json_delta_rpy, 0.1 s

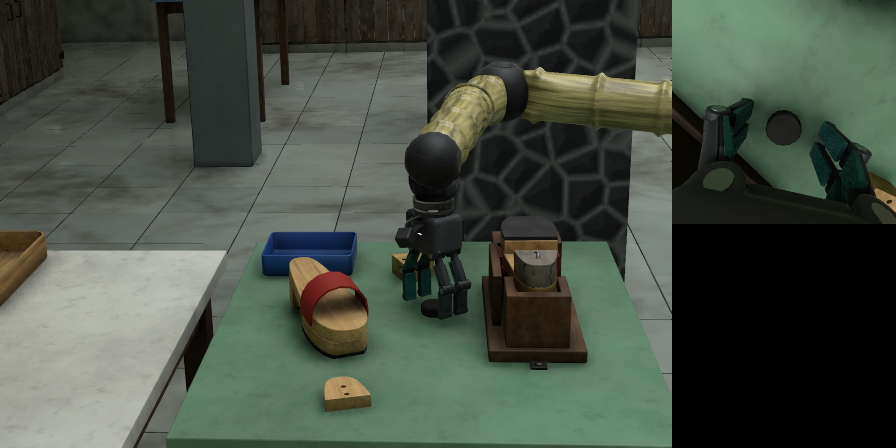R 730 11 23, 0 0 -100, 48 -87 0, 84. Camera 930 1662 704, -3 -95 -31, -100 4 -3

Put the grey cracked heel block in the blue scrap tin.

{"arm": {"position": {"x": -0.3, "y": 0.2, "z": 10.8}, "rotation": {"roll": -0.3, "pitch": -0.1, "yaw": -0.2}}}
